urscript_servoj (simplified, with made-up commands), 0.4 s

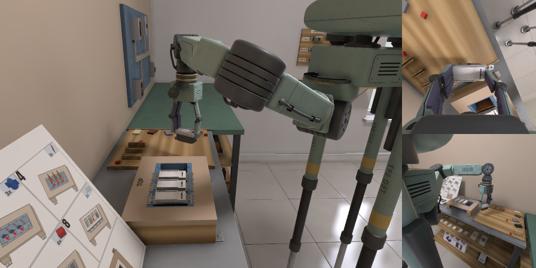R joints -34 110 75 120 65 92 -138, 559 -201 124, 0 -1 -100, -75 66 0, 66. Torso joints 590. Base. Camera 700 553 405, -23 -90 -37, -97 23 2
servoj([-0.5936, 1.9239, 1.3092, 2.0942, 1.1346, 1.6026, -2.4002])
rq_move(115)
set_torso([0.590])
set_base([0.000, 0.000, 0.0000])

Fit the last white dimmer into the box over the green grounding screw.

servoj([-0.8846, 1.9360, 1.2641, 2.0553, 1.1034, 1.6551, -2.5225])
rq_move(125)
set_base([0.000, 0.000, 0.0001])
